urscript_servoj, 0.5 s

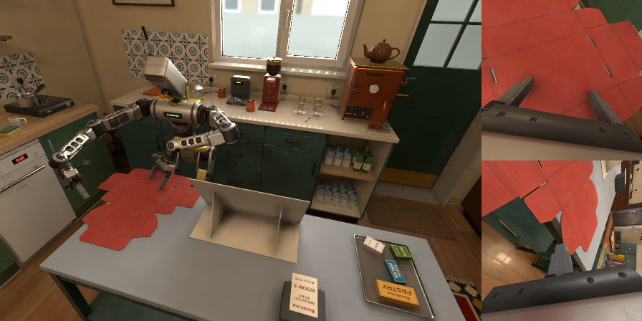R joints 79 32 -80 44 -51 62 -160, 652 -175 74, 29 73 -61, 25 56 79, 0. L joints 98 38 -111 122 -128 51 -116, 448 46 48, 49 -36 -79, -59 -81 0, 106. Torso joints 340. Base. Camera 1271 668 800, -82 -18 -54, -23 97 3
servoj([1.3730, 0.5651, -1.3932, 0.7707, -0.8861, 1.0818, -2.7922]) # right
rq_move(255) # right
servoj([1.7103, 0.6646, -1.9431, 2.1264, -2.2355, 0.8864, -2.0226]) # left
rq_move(9) # left
set_torso([0.340])
set_base([0.000, 0.000, 0.0000])

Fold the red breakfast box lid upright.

servoj([1.3447, 0.4905, -1.3980, 0.7300, -0.8989, 1.0530, -2.7948]) # right
servoj([1.5822, 0.6918, -1.9505, 2.2435, -2.7173, 1.0124, -1.8335]) # left
